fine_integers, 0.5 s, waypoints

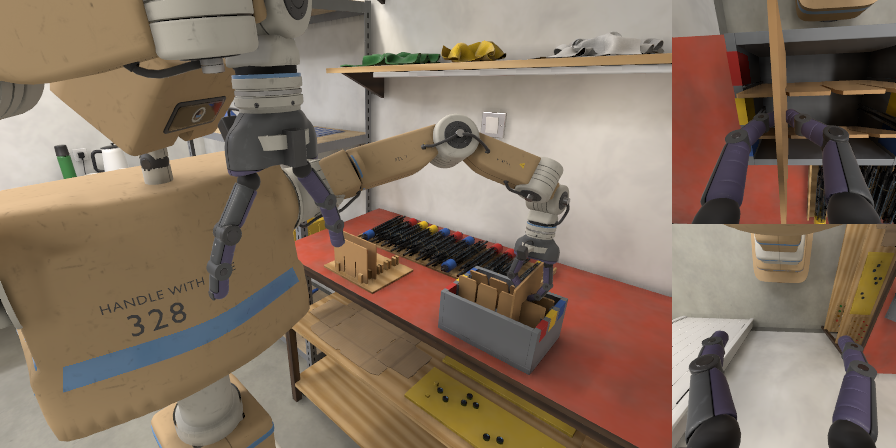R 282 33 1269, 0 0 -100, 0 100 0, 126, tips 0 -74 146, 0 74 147. L 317 666 937, 3 -14 -99, -100 -1 -3, 0, tips 0 8 145, 0 -6 146. Base. Camera 577 -154 1447, -69 61 -39, 67 74 -4
28196,3290,126872,-8,-31394,23,12610,0,-7439,14612,0,7364,14674,31706,66568,93691,21667,-21572,1934,0,0,766,14483,0,-643,14584,0,0,0

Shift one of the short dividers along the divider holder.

28231,3348,126887,-3,-31390,39,12610,0,-7436,14613,0,7360,14675,31602,66500,102466,21665,-21566,1919,0,0,-928,13576,0,2002,13048,-2,-5,-5
